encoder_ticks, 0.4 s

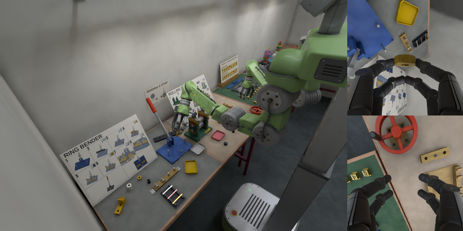R joints 30 -16 71 57 59 -146 -45, 437 -403 109, 0 1 -100, 28 96 1, 54, tips 18 -35 147, 18 35 147, -18 35 146, -18 -34 147. L joints -4 -4 73 39 61 160 61, 492 333 199, -20 68 -70, -78 33 54, 34, tips 19 24 146, 18 -26 146, -18 -5 140, -18 6 140. Torso joints 744. Base. Camera -63 849 841, 61 -55 -58, -71 -71 -7
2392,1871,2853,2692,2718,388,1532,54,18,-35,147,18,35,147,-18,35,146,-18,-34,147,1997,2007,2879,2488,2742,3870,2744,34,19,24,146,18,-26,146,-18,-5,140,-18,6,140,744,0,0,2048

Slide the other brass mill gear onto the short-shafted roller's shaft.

2392,1871,2852,2692,2718,388,1532,54,18,-36,147,18,36,147,-18,34,146,-18,-35,147,1914,1991,2998,2370,2729,3915,2593,19,19,0,136,18,8,132,-18,7,134,-18,-6,134,744,0,0,2048
